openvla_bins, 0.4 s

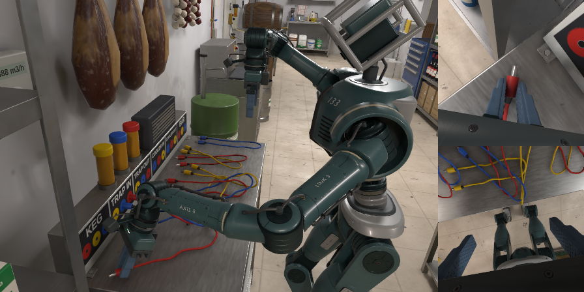R 103 -121 1060, -3 91 41, 19 -40 90, 110. L -233 299 823, -39 90 20, -49 -39 78, 16. Base. Camera 647, 3 -91 -42

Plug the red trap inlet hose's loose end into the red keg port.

128 128 128 128 128 128 255 130 111 121 126 170 147 1 128 128 128
